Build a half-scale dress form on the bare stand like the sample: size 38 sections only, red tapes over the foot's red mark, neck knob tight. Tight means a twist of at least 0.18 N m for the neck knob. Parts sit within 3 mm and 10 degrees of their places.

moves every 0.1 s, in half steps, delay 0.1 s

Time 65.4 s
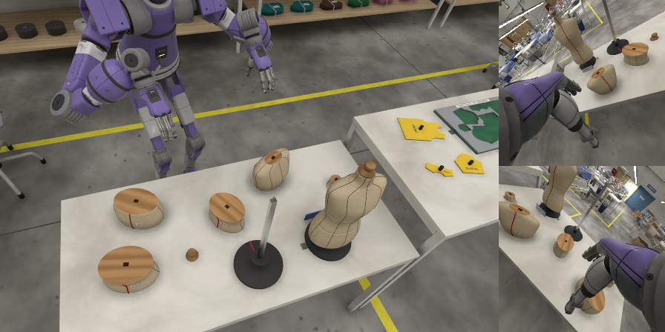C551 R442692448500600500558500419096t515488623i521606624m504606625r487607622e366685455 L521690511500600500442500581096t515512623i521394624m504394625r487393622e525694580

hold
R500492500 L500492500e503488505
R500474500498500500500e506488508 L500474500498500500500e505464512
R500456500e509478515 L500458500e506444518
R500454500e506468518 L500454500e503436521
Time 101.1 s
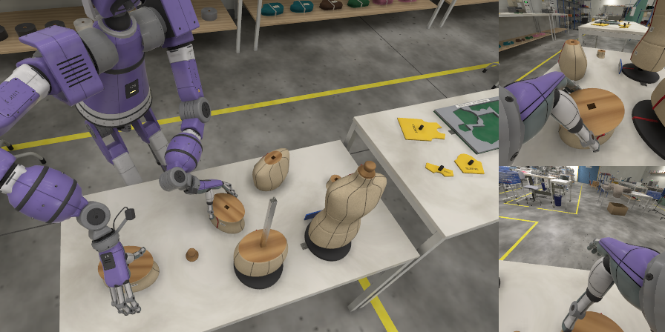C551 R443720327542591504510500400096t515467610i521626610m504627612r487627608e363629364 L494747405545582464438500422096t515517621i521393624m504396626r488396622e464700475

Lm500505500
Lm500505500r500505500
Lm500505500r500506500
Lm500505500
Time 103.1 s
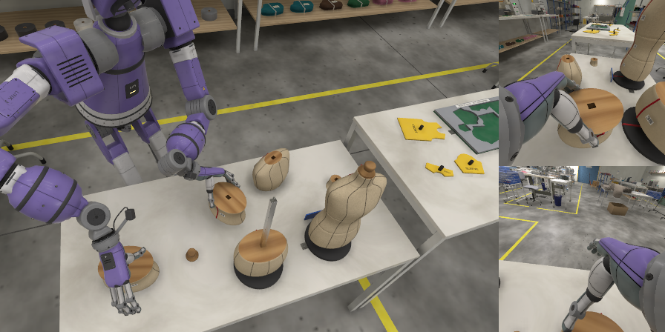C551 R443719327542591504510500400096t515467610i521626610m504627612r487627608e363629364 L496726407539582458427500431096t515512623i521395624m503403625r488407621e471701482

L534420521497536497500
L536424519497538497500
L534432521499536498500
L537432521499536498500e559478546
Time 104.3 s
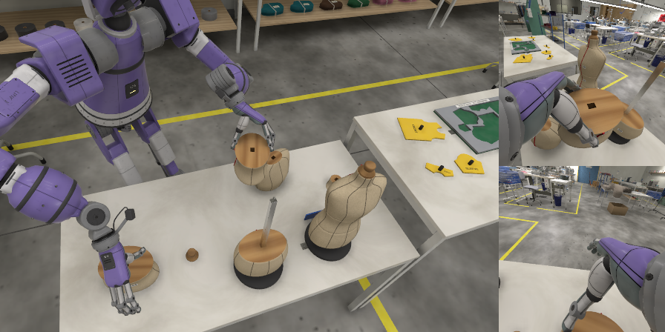C551 R443720327542591504510500400096t515467610i521626610m504627612r487627608e363629364 L517677420496580441400501507096t515512623i521395624m503403625r488407621e506682511

L540412524501536502500
L542410524501536502500
L541412522503536500500
L541410522502536499500
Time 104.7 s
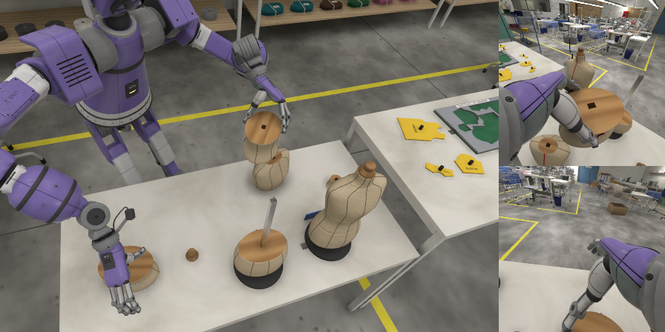C551 R443720327542591504510500400096t515467610i521626610m504627612r487627608e363629364 L525658425480581445406500534096t515512623i521396625m504403625r488407621e514670515

L538416522500536500500
L534426521500530500500
L530434516499526498500
L525448513499522498500
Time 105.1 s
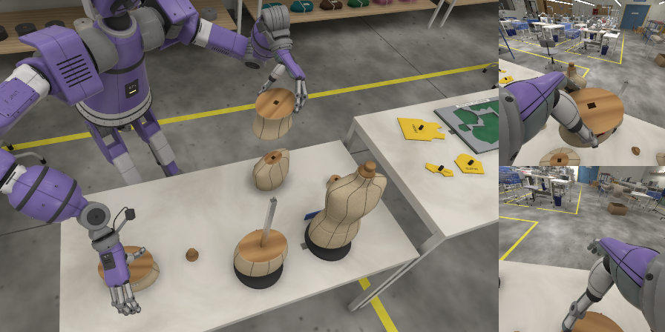C551 R443720327542591504510500400096t515467610i521626610m504627612r487627608e363629364 L533641430467581452417500556096t515512623i521396625m504403625r488407621e518659514

L516462510502514499500
L510478505500508500500
hold
hold
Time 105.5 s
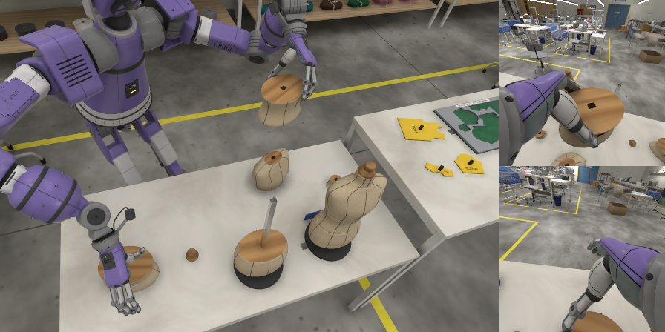C551 R443720327542591504510500400096t515467610i521626610m504627612r487627608e363629364 L536634431463582455423500564096t515512623i521396625m504403625r488407621e519655512

hold
hold
B503503493
B509507479
B516512464
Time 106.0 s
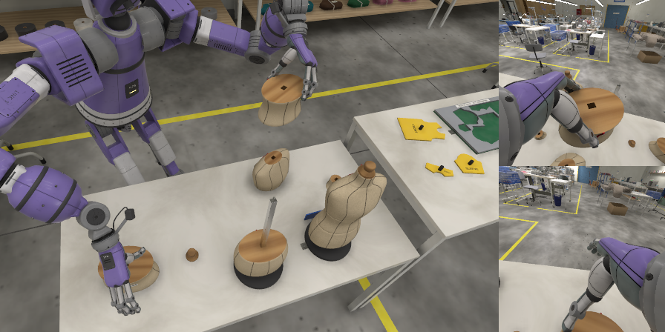C551 R441719327542591503508500400096t515467610i521626610m504627612r487627608e362629365 L535634430463582456424501565096t515512623i521396625m504403625r488407621e522655509

B522517451
Lt502462504i498522504 B526520442
B530522432
B532523428
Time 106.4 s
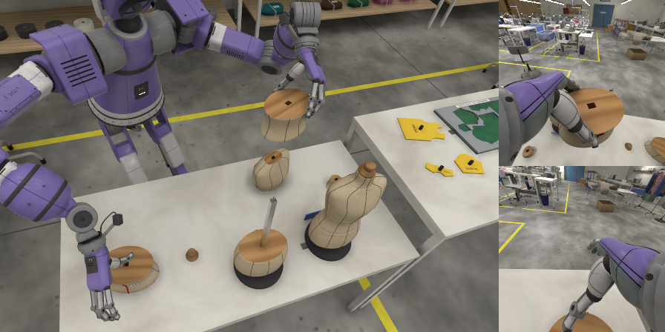C551 R429719321542591497493500400096t515467610i521626610m504627612r487627608e356629372 L538634409456581462435500576096t515512623i521396625m504403625r488407621e538655488

B533524425
B532524428
B530522432
B527520440
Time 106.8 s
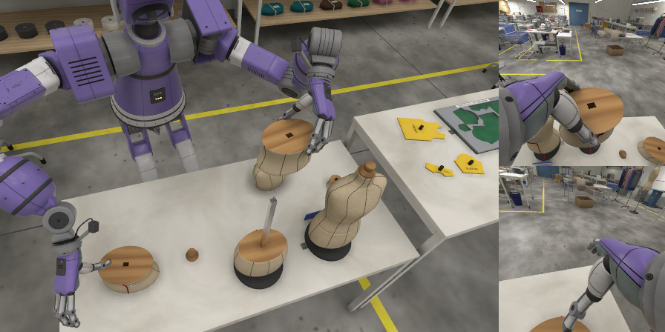C551 R410720317540591488471500404096t515467610i521626610m504627612r487627608e350629382 L536634379449581473453500588096t515512623i521396625m504403625r488407621e552655456

B522516451
B516512463
B510507477
B504503491
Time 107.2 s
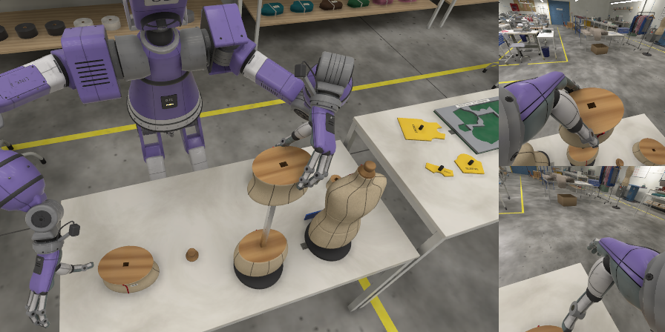C551 R398720317538591482459500409096t515467610i521626610m504627612r487627608e348629388 L531635360446581480465500594096t515512623i521396625m504403625r488407621e557655438

hold
hold
hold
Lt502463504i499522504m500517500
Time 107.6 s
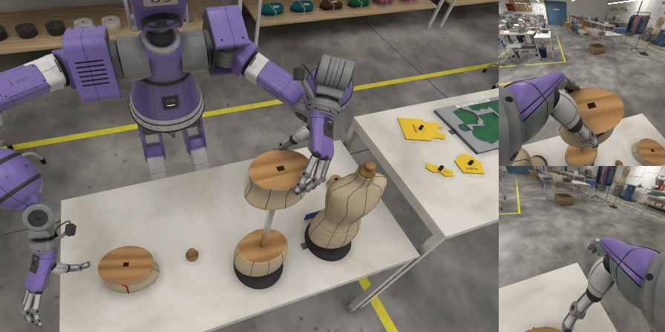C551 R397720317538591482458500409096t515467610i521626610m504627612r487627608e348629388 L530634360446582480466500594096t515512623i521396625m504403625r488407621e557655438

hold
hold
L500500500
L502510501
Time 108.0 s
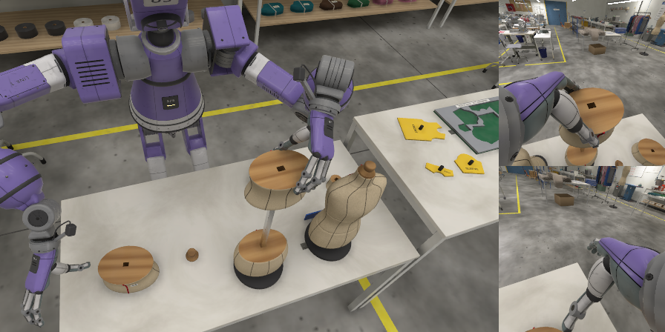C551 R397720317538591482458500409096t515467610i521626610m504627612r487627608e348629388 L530634360446581480466500594096t515512623i520396625m503403626r488407621e557655438

L504522501
L503526503
L501524503499500502500t500464504
L499522502
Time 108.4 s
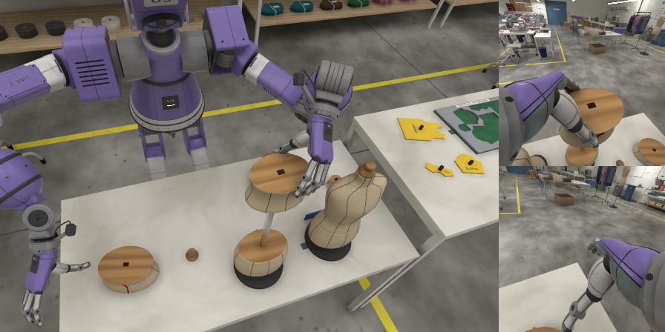C551 R397720317538591482458500409096t515467610i521626610m504627612r487627608e348629388 L531639360445581480466500594096t515512623i520396625m503404626r488407621e558658440

L500522500
L502520501
L502520501502500501500
L500516500
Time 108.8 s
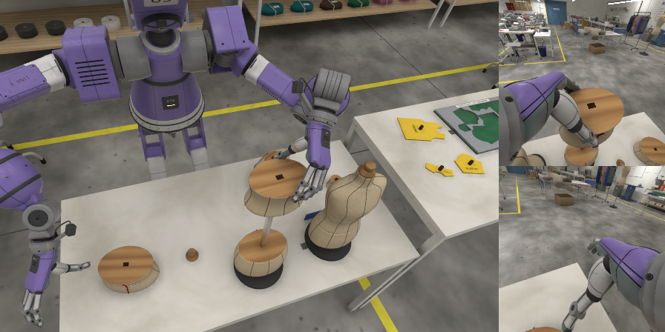C551 R397720317538591482458500409096t515467610i521626610m504627612r487627608e348629388 L531644360445581480466500594096t515512623i520396625m503403626r488407621e558661442

L500514500
L500512500
L500508500
L500508500
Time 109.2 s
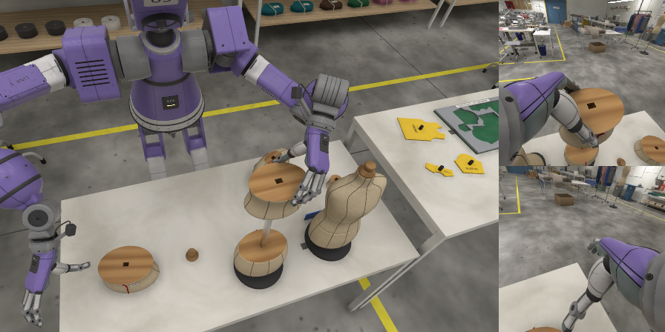C551 R397720317538591482458500409096t515467610i521626610m504627612r487627608e348629388 L531647360445581480466499594096t515512623i520396625m503403626r488407621e558663443

L500510500
L500510500
L500506500
L500504500
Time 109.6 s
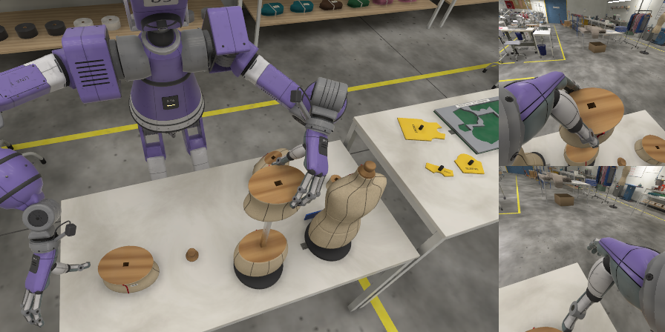C551 R397720317538591482458500409096t515467610i521626610m504627612r487627608e348629388 L531649360445581481466499594096t515512623i520396625m503403626r488407621e557664444

hold
hold
hold
L500512500
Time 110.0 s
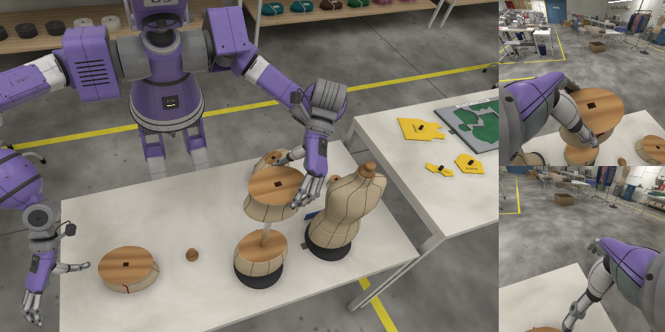C551 R397720317538591482458500409096t515467610i521626610m504627612r487627608e348629388 L531649360445581480466499594096t515512623i520396625m503403626r488407621e557664444

L500528500t499464504m502517499
L500546500
L500560500
L500574500
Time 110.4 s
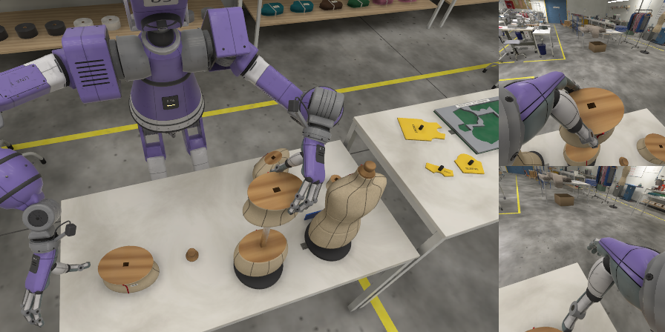C551 R397720317538591482458500409096t515467610i521626610m504627612r487627608e348629388 L531658360445581481466499594096t514512623i521396625m504403626r488407621e557669448

L500582500
L500586500
L500586500
L500586500
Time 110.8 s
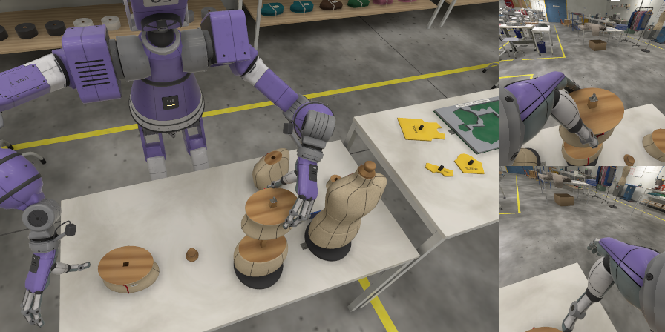C551 R397720317538591482458500409096t515467610i521626610m504627612r487627608e348629388 L531677360445581481466499594096t514512623i521396625m504403626r488407621e554678456

L500584500t501465504m500517499
L500586500
L500580500
L500576500
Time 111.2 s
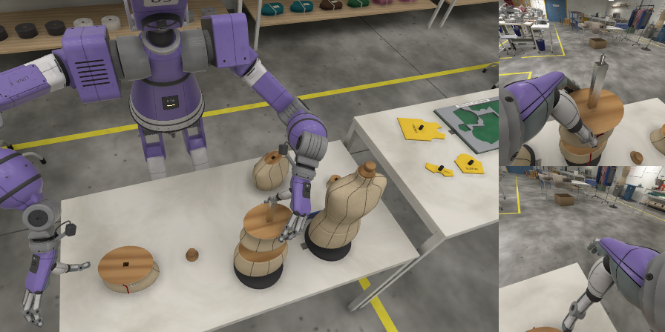C551 R397720317538591482458500409096t515467610i521626610m504627612r487627608e348629388 L531695360445581481466499594096t514512623i521396625m504403626r488407621e550685462

L500566500
L500554500
L500542500t502465504
L500530500
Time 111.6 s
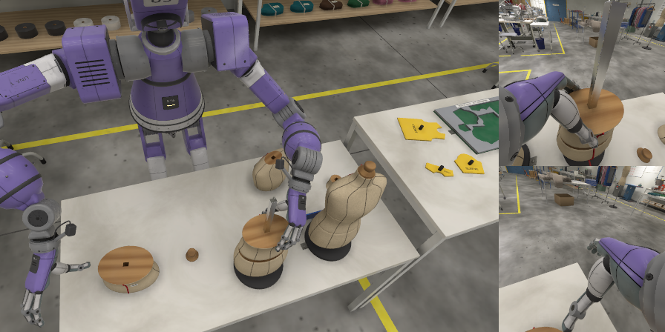C551 R397719317538591482458500409096t515467610i521626610m504627612r487627608e348629388 L531707360445581481466499594096t514512623i521396625m504403626r488407621e547689465

L500520500
L500510500
hold
hold
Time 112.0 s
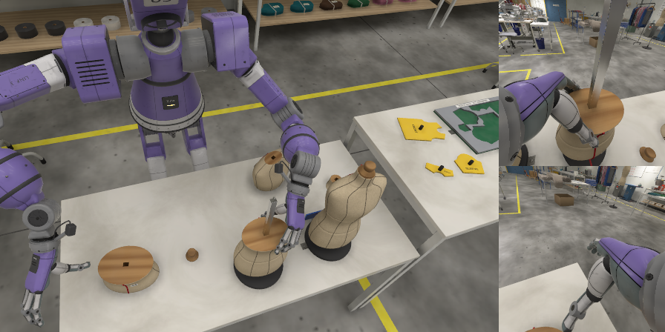C551 R397720317538591482458500409096t515467610i521626610m504627612r487627608e348629388 L531710360445581480466500594096t515514622i521395624m504403626r488407621e547689465

Lt500483504i499511503m501508500
Lt499500500i499500500m500500501
Lt500501499i500499500m500499500r500499500
Lt500501499i500499500m500498500r500498500
Lt500501499i500499500m500498500r500497500
Lt500502499i499499500m500497500r500496500
Lt500507496i499493495m500487497r500489500
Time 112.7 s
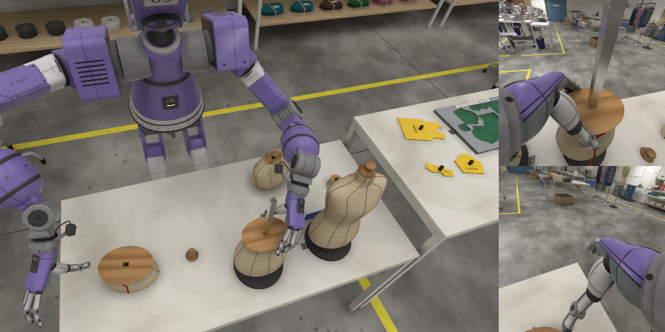C551 R397720317538591482458500409096t515467610i521626610m504627612r487627608e348629388 L531710360445581480466500594096t515515621i521392623m504400626r488404621e547689465

L500500500t501513492i499487491m500486494r500483496
Lt499517489i500479485m500479489r500475489
Lt498515489i500484488m500482488r500477486
Lt500509492m500487491
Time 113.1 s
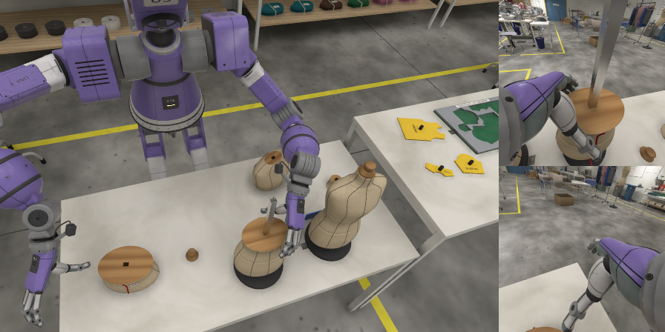C551 R397720317538591482458500409096t515467610i521626610m504627612r487627608e348629388 L531710360445581481466499594096t514533611i521373610m504379616r488379613e547689465

Lt501503496i500499498m500493494r500492494
Lt501499500
hold
hold
hold
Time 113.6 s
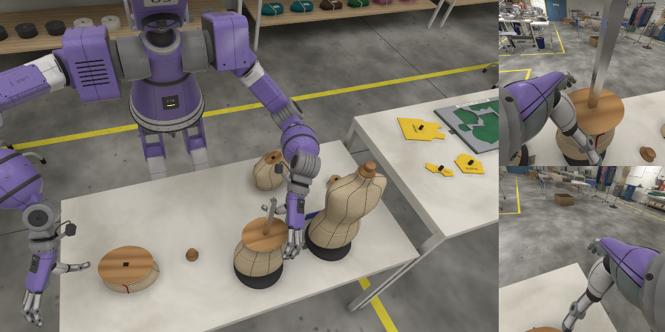C551 R397720317538591482458500409096t515467610i521626610m504627612r487627608e348629388 L531710360445581481466499594096t515535608i521372608m504372610r488372607e547689465

L502498501
hold
L502498501
hold
L506490502
L511478504
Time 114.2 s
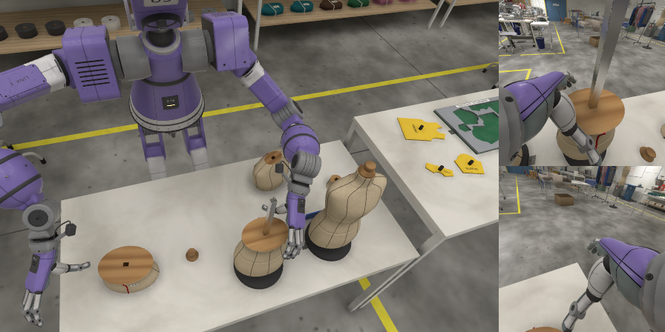C551 R397720317538591482458500409096t515467610i521626610m504627612r487627608e348629388 L531710360445581481466499594096t515534608i521372608m504372610r488372607e547689465

L523462506
L538444512497500501500
L539444536497496501500
L522466568498490499500
